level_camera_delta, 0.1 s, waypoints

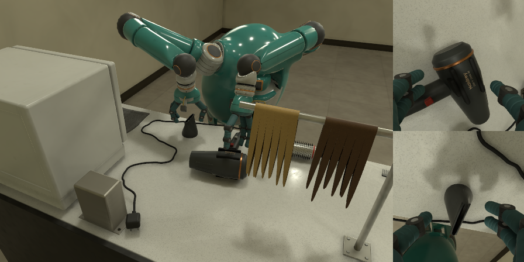R -33 548 922, 3 96 27, -100 0 9, 72, tips 0 -45 146, 12 44 147, -12 44 147. L 118 525 729, -15 89 -42, -60 -42 -68, 91, tips 0 53 147, 12 -55 147, -12 -55 147. Camera 632, 0 55 84, 100 1 0

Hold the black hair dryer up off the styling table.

R500527506499500499495t500505500i500495500m500495500 L496528488500501500504t500505499i500497499m500497499
